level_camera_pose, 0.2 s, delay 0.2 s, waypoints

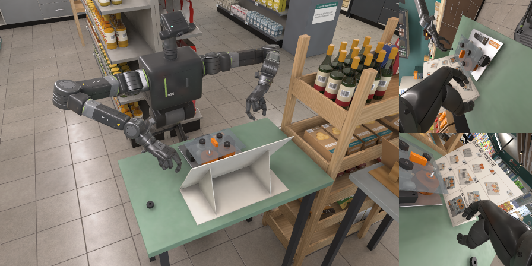R -128 889 882, 16 98 -15, 92 -21 -34, 44, tips 15 18 124, 24 76 125, 7 76 125, -10 40 66, -22 39 59. L 266 820 1153, 26 88 -41, 91 -9 40, 45, tips 15 -17 124, 24 -76 125, 6 -77 125, -10 -40 66, -21 -39 59. Base. Camera 992, -1 63 78, 100 1 0
R468722471516598485592479466044t500500500i500500500m500500500r500500500l500500500 L566705538526588459591491540045t500500500i500500500m500500500r500500500l500500500 B500500500

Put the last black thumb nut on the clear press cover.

R463725461515598491598484490044 L566705538526588459592491539045m500501500r500500499
